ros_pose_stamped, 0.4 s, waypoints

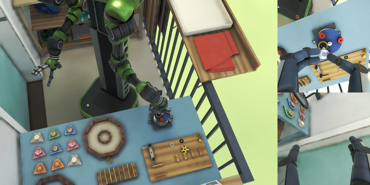R 391 -169 226, 99 7 -15, 16 -26 95, 126, tips 0 -75 146, 12 74 147, -12 74 147. L 178 555 166, -2 6 -100, -36 93 6, 15, tips 0 16 130, 12 -16 131, -12 -16 131. Base. Camera 811 724 1674, -40 -20 -89, -51 86 3
right_pose: {position: {x: 0.3910, y: -0.1688, z: 0.2257}, orientation: {x: 0.586, y: 0.479, z: 0.533, w: 0.378}}
right_gripper: {position: 0.1261}
right_thumb: {thumb_x: 0.0000, thumb_y: -0.0749, thumb_z: 0.1456}
right_index: {index_x: 0.0115, index_y: 0.0737, index_z: 0.1467}
right_middle: {middle_x: -0.0115, middle_y: 0.0737, middle_z: 0.1467}
left_pose: {position: {x: 0.1779, y: 0.5553, z: 0.1659}, orientation: {x: 0.182, y: -0.983, z: -0.029, w: 0.005}}
left_gripper: {position: 0.0148}
left_thumb: {thumb_x: 0.0000, thumb_y: 0.0161, thumb_z: 0.1300}
left_index: {index_x: 0.0115, index_y: -0.0158, index_z: 0.1310}
left_middle: {middle_x: -0.0115, middle_y: -0.0157, middle_z: 0.1312}
base: {forward: 0.0000, left: 0.0000, turn_left: 0.000}

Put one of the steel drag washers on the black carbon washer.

right_pose: {position: {x: 0.3909, y: -0.1689, z: 0.2257}, orientation: {x: 0.586, y: 0.479, z: 0.533, w: 0.378}}
right_thumb: {thumb_x: 0.0000, thumb_y: -0.0748, thumb_z: 0.1456}
right_index: {index_x: 0.0115, index_y: 0.0736, index_z: 0.1468}
right_middle: {middle_x: -0.0115, middle_y: 0.0736, middle_z: 0.1468}
left_pose: {position: {x: 0.1780, y: 0.5556, z: 0.1538}, orientation: {x: 0.182, y: -0.983, z: -0.029, w: 0.005}}
left_gripper: {position: 0.0000}
left_thumb: {thumb_x: 0.0000, thumb_y: 0.0120, thumb_z: 0.1278}
left_index: {index_x: 0.0115, index_y: -0.0127, index_z: 0.1296}
left_middle: {middle_x: -0.0115, middle_y: -0.0127, middle_z: 0.1297}
